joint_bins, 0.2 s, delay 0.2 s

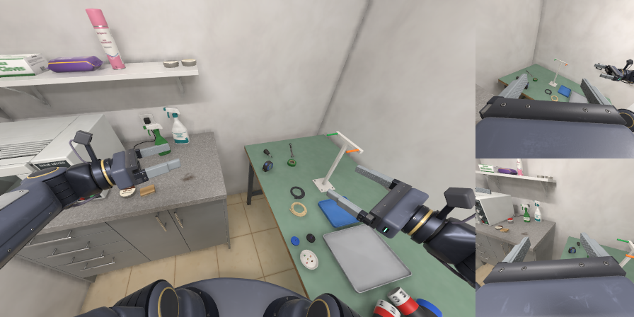R joints 26 -33 -13 130 65 66 62, 324 -249 1298, 81 57 -14, 59 -79 18, 103. L joints 23 -20 -6 120 70 76 84, 358 207 1332, 60 -80 -7, -77 -60 23, 110. Torso joints 584. Base. Camera 53 6 1605, 74 5 -67, 7 -100 0

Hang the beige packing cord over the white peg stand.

133 150 145 117 112 112 149 96 128 128 128 128 128 128 128 255 128 128 128 128
